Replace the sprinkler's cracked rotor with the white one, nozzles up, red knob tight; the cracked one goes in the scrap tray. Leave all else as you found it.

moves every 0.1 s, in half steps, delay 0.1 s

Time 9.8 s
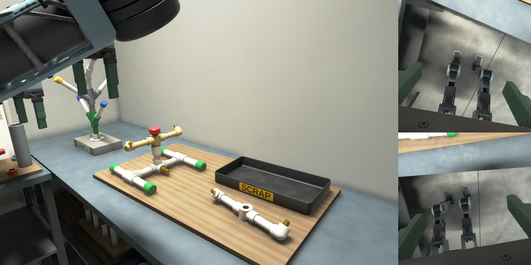C517 R441528407500600500580500440110e480486341 L378553439500600501581501441110e317511484

hold
B500498504
B502493514
B504486528
B506479541
B508474551
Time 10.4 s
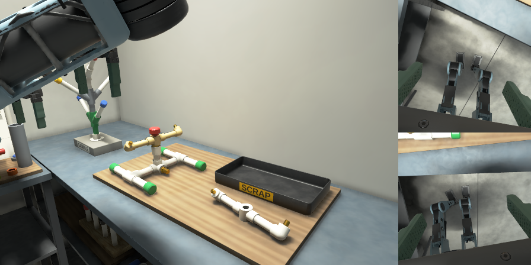C517 R441528412500600500585500447110e486486350 L377553440500600501585501447110e312511479

B509470559
B510468564
B510467566
B510468565
B509470561
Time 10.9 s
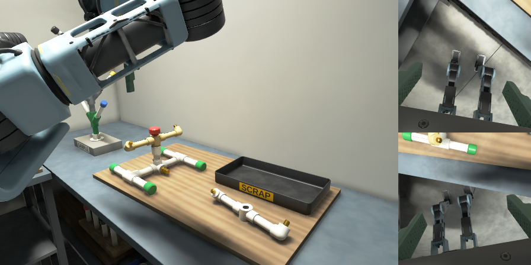C517 R442528428500600500595500468110e500486378 L373553440500600501595501469110e301511463

B508474553
B506479542
B505485530
B503492517
hold
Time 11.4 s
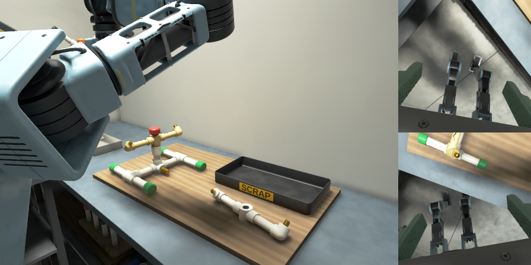C517 R441528438500600500598500482110e505486397 L371553440499600501599501483110e296511452

hold
hold
hold
hold
hold
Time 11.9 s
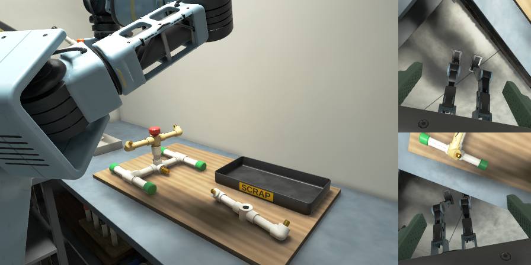C517 R441528438500600500598500482110e505486397 L371553440499600501598501483110e296511452

hold
R501502504500514500500
R504506507500530500496
R508512514500556500500
R512514522500578500495e499492496
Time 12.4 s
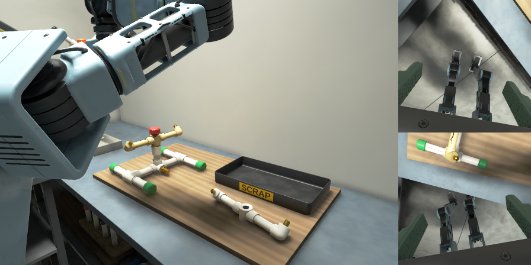C517 R442530440500600500591500460106e505486397 L371553440499600501598501483110e296511452

R513516525500592500500e497490497
R513518525500600500497e497490497
R514520527500602500500e496492499
R514520527500602500496e496492499
R514520527500604500500e496494501
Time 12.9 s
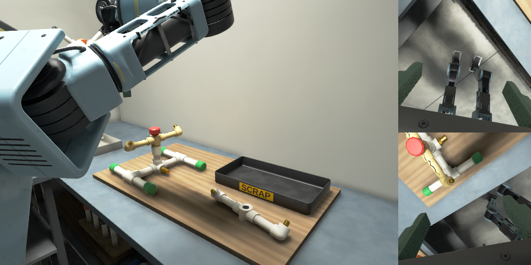C517 R446535447500600499523499403096e504483396 L371553440499600501598501483110e296511452

R514518527502604499497e494492502
R516520527502604499500e492492502
R515520525500604500497e492492502
R513518525500604500500e491492505
R514518527500604500496e490492507
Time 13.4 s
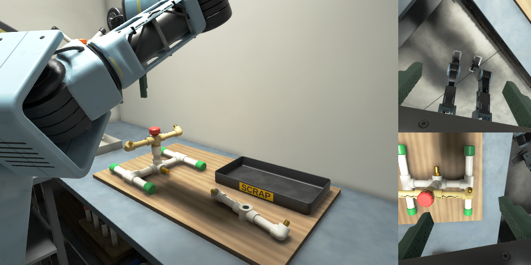C517 R449540454500600500431500427090e502481397 L371553440499600501598501483110e296511452

R514522527500604500500e497508511
R516520527500604500497e497512513
R516520527500604500500e494504510
R514520527500604500496e491500511
R513520525500602500500e497510511
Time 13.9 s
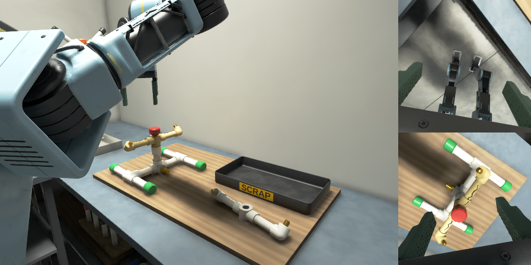C517 R454546462500600500401500517079e500482400 L371553440499600501598501483110e296511452

R514520527500602500497e497514513
R516520527500604500500e491504513
R516520527500604500497e489502513
R514518527500602500500e494510514
R514520527500602500497e494512514
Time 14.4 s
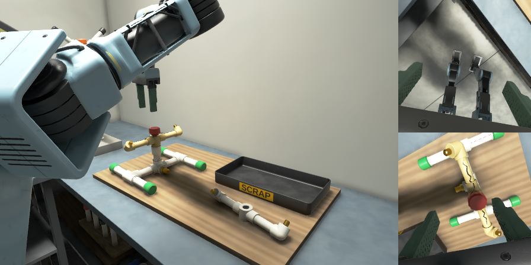C517 R457551469500600500459500591073e498485404 L371553439499600501598501483110e296510452

R513518525500598500500
R512516522500588500500
R509510516500566500500
R505508509500540500500
R503504503500520500500
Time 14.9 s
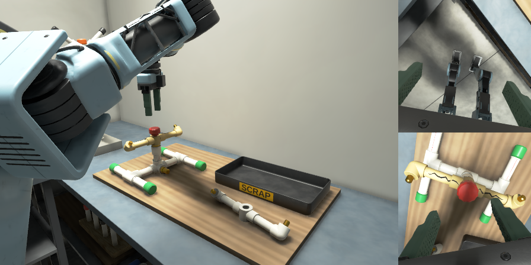C517 R460555474500600500527500596070e496485407 L371553440499600501598501483110e296511452

hold
hold
R499518502500520500492
R497538505500544500485
R498558507499556498500
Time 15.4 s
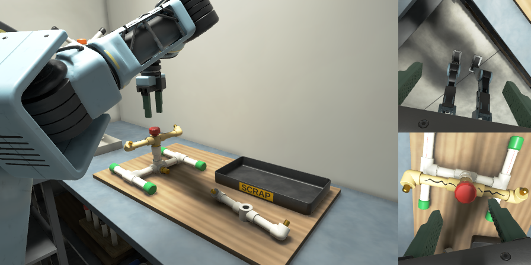C517 R460561475500600500550500587055e495486408 L371553439499600501598501483110e296511452

R500568506500554500500
R499562502500534500500
R500546500
R500524500
R500508500500500500460
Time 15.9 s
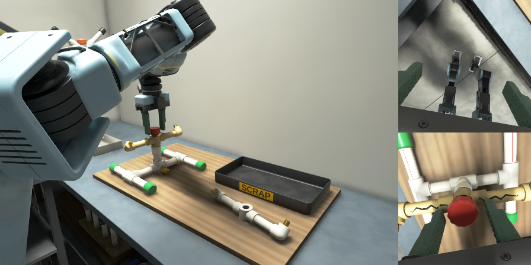C517 R460573475501600500567499574055e494491411 L371553440499600501598501483110e296511452

R500500500500500500460
R500500500500500500460
R500500500500500500461
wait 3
R500506500
R500510500500488500500
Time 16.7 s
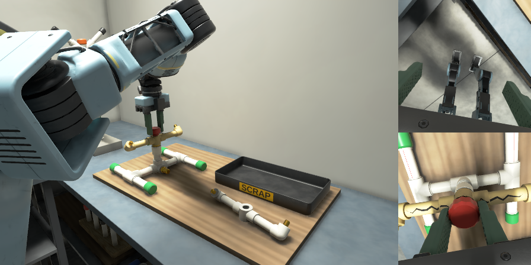C517 R460573475501600500567499574037e494491411 L371553439499600501598501483110e296511452

R500512500500470500500
R502512499500450500500
R502512499500434500500
R500512500500426500500
R500510500500422500500
